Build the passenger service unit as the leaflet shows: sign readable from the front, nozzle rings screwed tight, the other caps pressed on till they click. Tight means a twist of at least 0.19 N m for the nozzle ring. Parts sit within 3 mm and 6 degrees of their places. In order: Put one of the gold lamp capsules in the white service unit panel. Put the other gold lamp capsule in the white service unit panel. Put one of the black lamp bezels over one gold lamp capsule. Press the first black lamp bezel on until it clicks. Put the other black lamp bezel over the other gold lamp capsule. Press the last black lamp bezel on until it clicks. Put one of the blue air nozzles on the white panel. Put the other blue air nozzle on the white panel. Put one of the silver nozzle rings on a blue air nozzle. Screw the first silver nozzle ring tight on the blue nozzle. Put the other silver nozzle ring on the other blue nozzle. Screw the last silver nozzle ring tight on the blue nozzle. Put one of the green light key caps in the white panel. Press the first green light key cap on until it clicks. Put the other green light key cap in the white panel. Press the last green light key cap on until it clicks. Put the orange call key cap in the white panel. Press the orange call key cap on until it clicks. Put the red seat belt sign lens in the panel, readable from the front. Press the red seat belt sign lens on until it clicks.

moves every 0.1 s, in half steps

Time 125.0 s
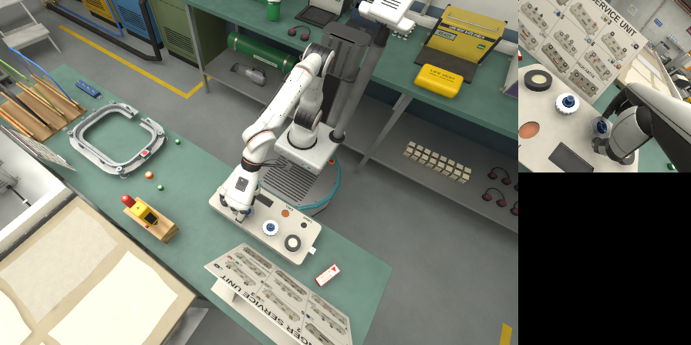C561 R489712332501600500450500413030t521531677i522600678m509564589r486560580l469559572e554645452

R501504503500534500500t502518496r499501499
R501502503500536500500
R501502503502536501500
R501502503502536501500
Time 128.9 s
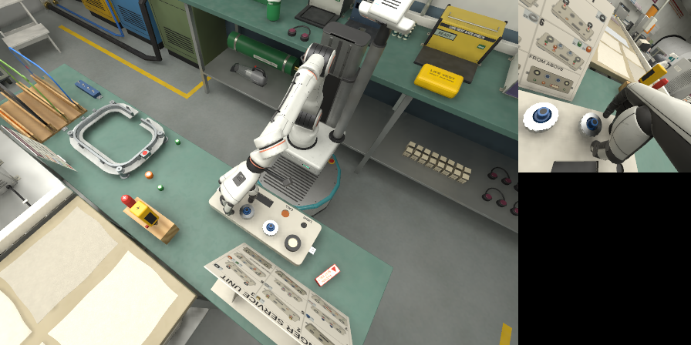C561 R484713337500600500417500444039t521524677i521607678m509562605r486557594l470556584e554646450

R526498475500496500500i500502500
R539496473t503502500
R528498463497498501500t504503500
R515498454497496501500t505504500
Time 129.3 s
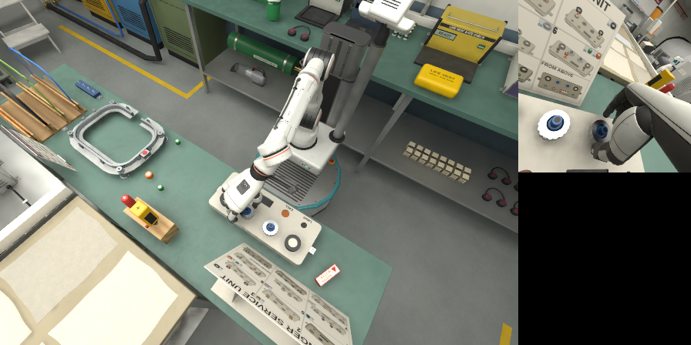C561 R488713329500600500418500442044t519520677i521608678m509562605r486557594l470556584e554646446

R518498469500496500500t504506500i500501500
R547498513500496500500t502508500
R555498546497496501500
R515496541497496501500t499500500
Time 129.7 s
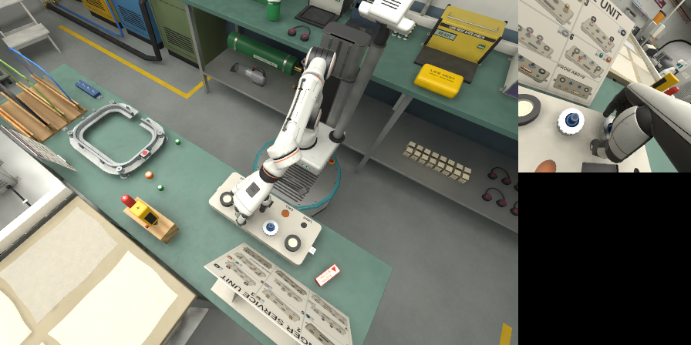C561 R496714329499600500420499440038t523526677i521609678m509562605r486557594l470556584e556645450

R473498527501496498500t498498500
R460500531501498498500i499495500
R467500542501498498500i500495500
R482498549500496500500i500494500
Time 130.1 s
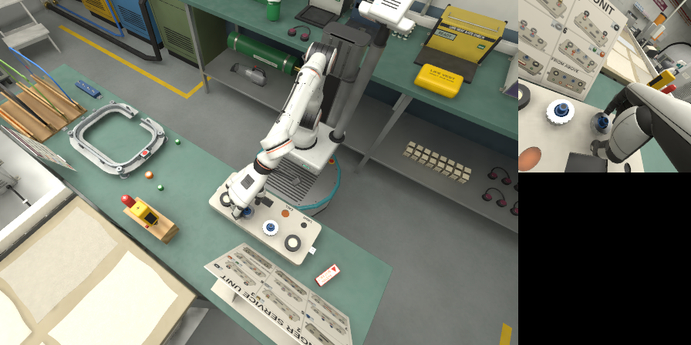C561 R490714335500600500422500437041t522525677i521613678m509562605r486557594l470556584e557645454

R481498533500496500500t500499500
R454498488i501493499
R447500455500498500500
R485502463500496500500i500501500
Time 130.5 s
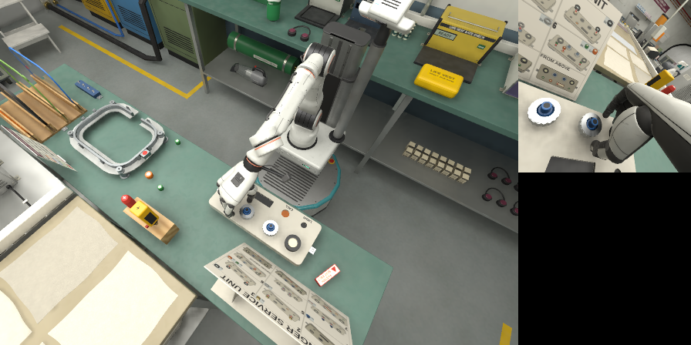C561 R484713336500600500424500435039t521524677i522606678m509562605r486557594l470556584e554645450

R527498478499496502500i500503501
R541496476499496502500
R533498465t504503500
R520500456500496500500t504505500
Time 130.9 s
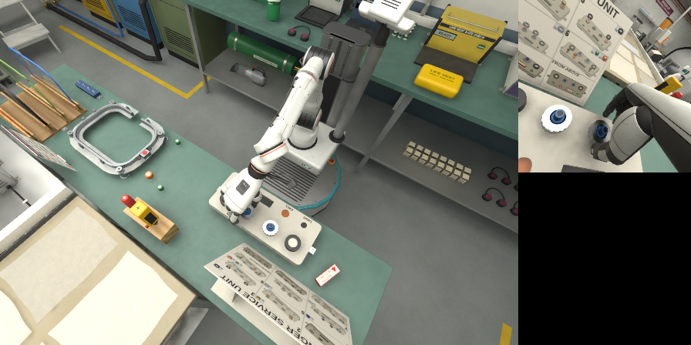C561 R488714329500600501426500433045t519519677i522609678m509562605r486557594l470556584e554646448

R521500472498496499500
R545498518498496499500t502508499
R550496552
R512496542499496502500t499500500
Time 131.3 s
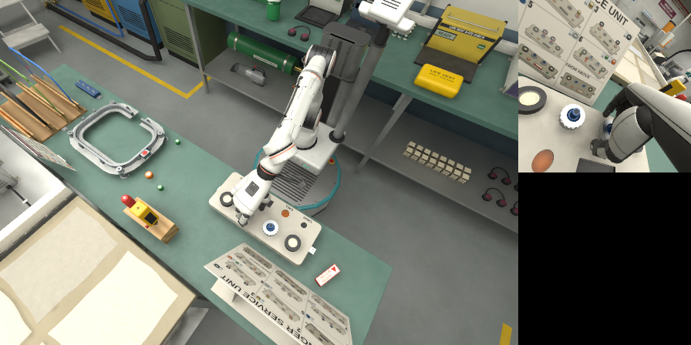C561 R495714328500600500428500431038t523526676i522609678m509562605r486557594l470556584e556645452

R470500523500496500500t498498500
R455500526501496498500
R465500538t499498500i498496499
R478498547501498498500i499495499
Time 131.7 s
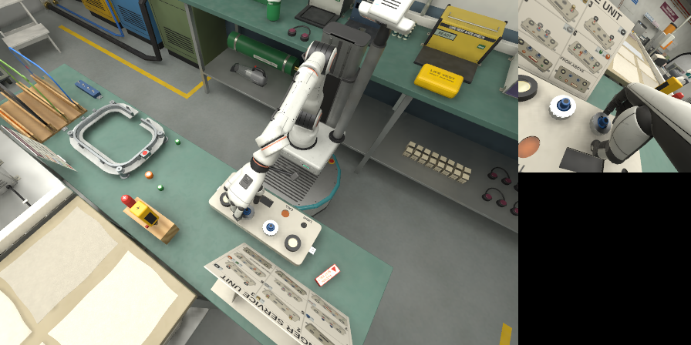C561 R490714335500600500430500428041t521524676i522612679m509562605r486557594l470556584e557645455

R478498529500496500500i499494499
R455498482500496500500
R451500450502496501500
R490504461i500501500
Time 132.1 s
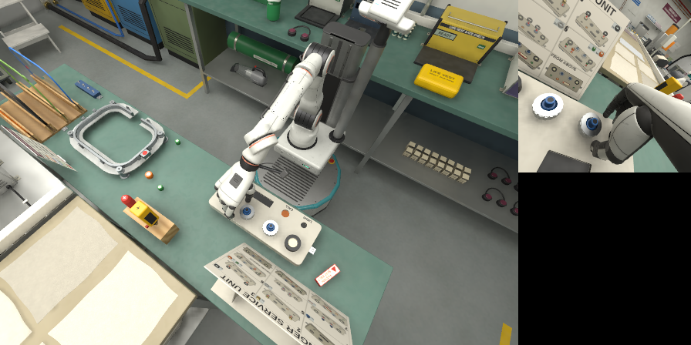C561 R482714334500600500432500426040t521524676i521607678m509562605r486557594l470556584e553646450

R532500481500498500500
R546496481497496501500i501502500
R538498470497496501500t504503500
R525498459500496500500
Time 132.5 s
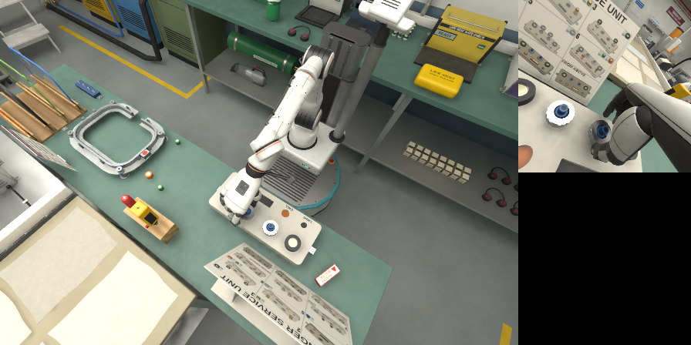C561 R489714328500600500434500424045t519519676i522609678m509562605r486557594l470556584e553646449

R524498474500496500500t504506500
R542498524t503508500
R544498558498496499500t501506500
R507496544t499500500
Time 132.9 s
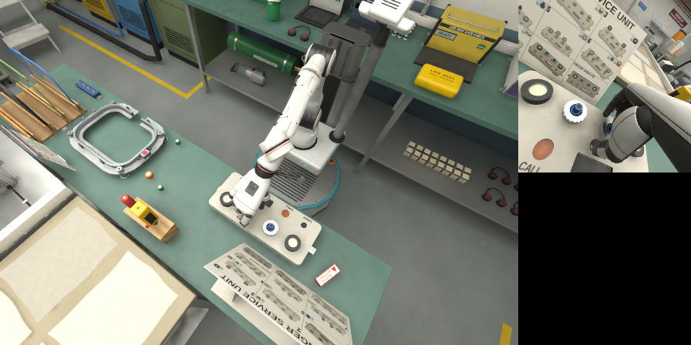C561 R497714331500600500437500423038t523526677i522609678m509562605r486557594l470556584e557645454

R468500519500496500500t498498500
R454502519501496498500
R460500534i499495500
R471498544500498500500i499495500
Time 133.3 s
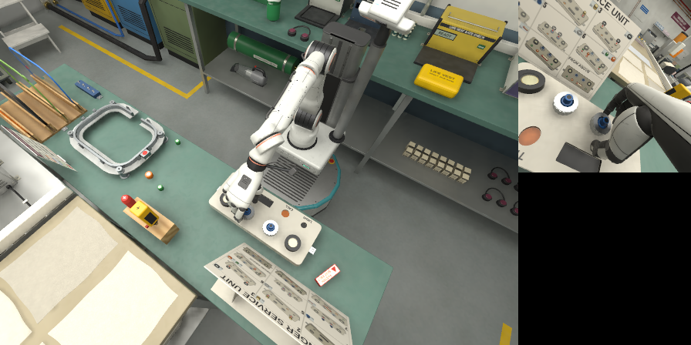C561 R489714335500600500439500421042t522524677i522613678m509562605r486557594l470556584e556645455

R475498528502496501500i499494500
R458498476502496501500i500493500
R458500445500496500500i500496500
R497504462i500501500
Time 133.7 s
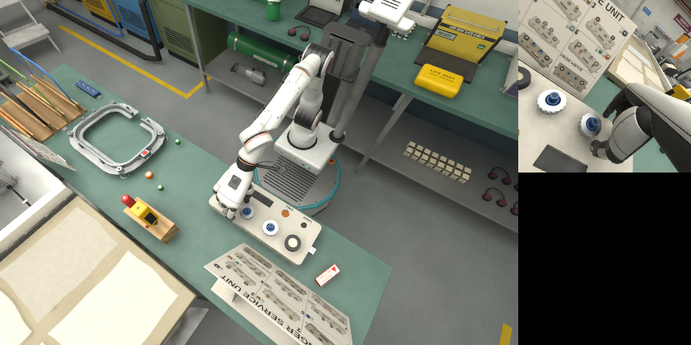C561 R482714333500600500442501419039t522524677i521606678m509562605r486557594l470556584e552646450

R532498485499498502500
R546496485499496502500i500502500
R540498473t504503500
R531498462498496499500i500501500
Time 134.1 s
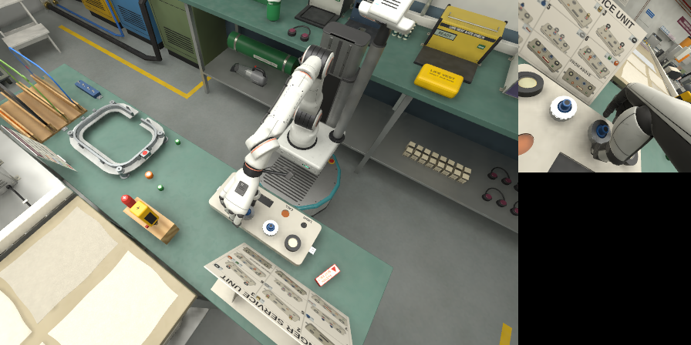C561 R488715329500600501444500417044t518520677i521608678m509562605r486557594l470556584e553646449

R522498471t504506500
R512498511500496500500t502508500
R503498542t501508500
R486498540498496499500t500504500
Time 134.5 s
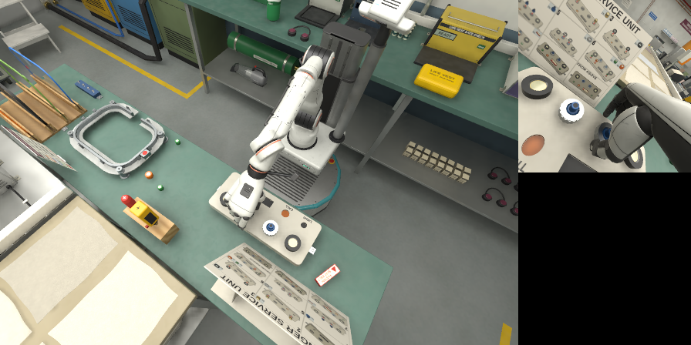C561 R492715329500600501446500416039t523526677i521609678m509562605r486557594l470556584e554645451

R477498524498496499500t498499500
Rt498497500
hold
hold
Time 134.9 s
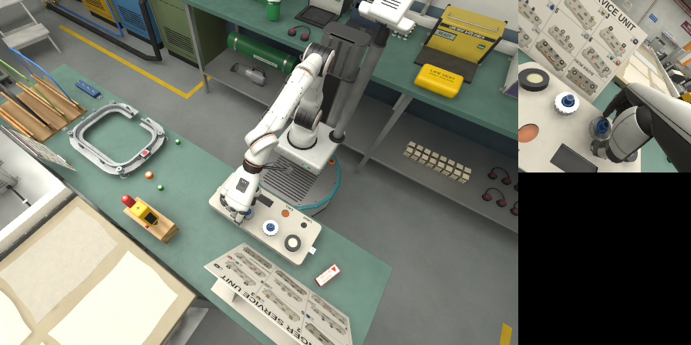C561 R489715332500600500447500415040t521524677i521609678m509562605r486557594l470556584e554645452

hold
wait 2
R498500504
hold
hold
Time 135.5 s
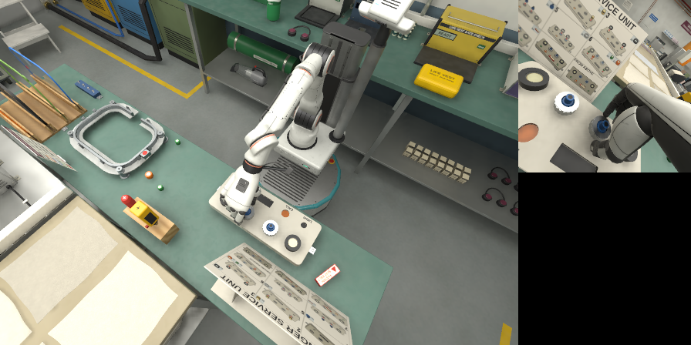C561 R489715332500600500447500415040t521524677i521609678m509562605r486557594l470556584e554645452

hold
Rt500506500i500495500
hold
Rt500506500i500495500
Rt500505500i500495500
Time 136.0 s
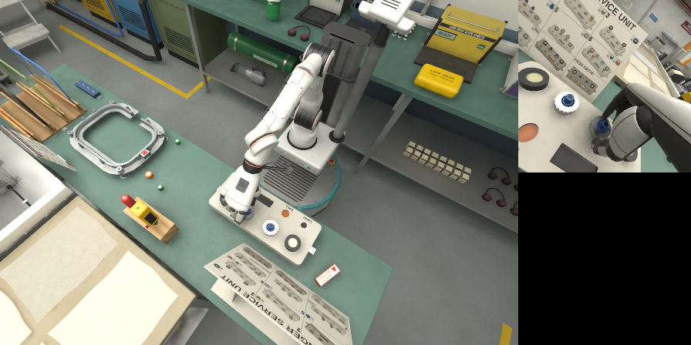C561 R489715332500600500447500415033t521529677i521605678m509562605r486557594l470556584e554645452

Rt500500499i500495500
Rt500503499i500498499
Rt501510498i501492498m500500497r500500497l500500498
Rt501517497i502485497m500499495r500500496l501500496
